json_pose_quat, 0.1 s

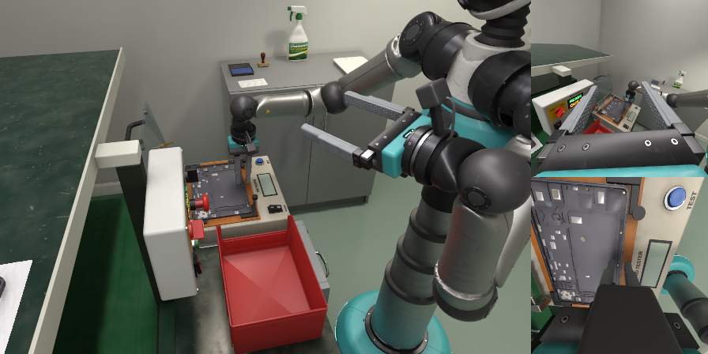R 426 -306 77, 4 1 -100, -100 1 -4, 18. L 346 105 488, 45 -89 -7, -85 -45 27, 80. Camera 540 563 745, -16 -78 -60, -98 21 0
{"right": {"position": [0.426, -0.306, 0.077], "rotation": [0.019, -0.703, 0.711, -0.011], "gripper": 0.018}, "left": {"position": [0.346, 0.105, 0.488], "rotation": [0.433, 0.669, -0.295, 0.527], "gripper": 0.080}}

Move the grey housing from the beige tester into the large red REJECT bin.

{"right": {"position": [0.424, -0.306, 0.074]}}
